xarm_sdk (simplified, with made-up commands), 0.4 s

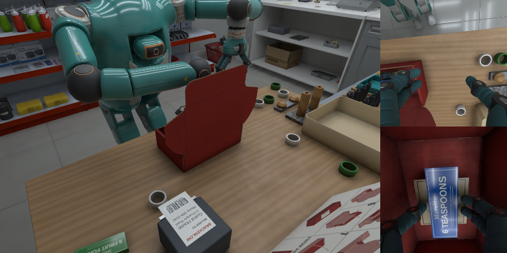R 474 -79 840, 1 0 -100, -99 17 -1, 60, tips 0 -39 145, 12 38 147, -12 38 147. L 440 146 973, 1 0 -100, 34 94 0, 79, tips 0 48 146, 12 -48 147, -12 -47 147. Base. Camera 904 -562 1335, -57 58 -58, 72 69 -2
right.set_servo_cartesian([474.2, -79.2, 839.8, -179.5, 0.4, -99.8])
right.set_gripper_position(403)
right.move_thumb(0.0, -39.0, 145.3)
right.move_index(11.5, 38.0, 146.7)
right.move_middle(-11.5, 38.0, 146.6)
left.set_servo_cartesian([440.0, 146.1, 973.4, 179.8, 0.3, 160.3])
left.set_gripper_position(530)
left.move_thumb(0.0, 48.4, 145.7)
left.move_index(11.5, -47.5, 146.7)
left.move_middle(-11.5, -47.0, 146.5)
base.move(0.0, 0.0, 0.0)

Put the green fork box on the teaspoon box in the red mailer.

right.set_servo_cartesian([472.0, -79.3, 893.9, -179.5, 0.4, -99.8])
right.set_gripper_position(412)
right.move_thumb(0.0, -39.7, 145.3)
right.move_index(11.5, 38.8, 146.7)
right.move_middle(-11.5, 38.8, 146.6)
left.set_servo_cartesian([440.1, 146.1, 973.3, 179.8, 0.3, 160.4])
left.set_gripper_position(533)
left.move_thumb(0.0, 48.7, 145.7)
left.move_index(11.5, -47.2, 146.7)
left.move_middle(-11.5, -46.7, 146.5)
base.move(-0.2, 0.2, 0.0)
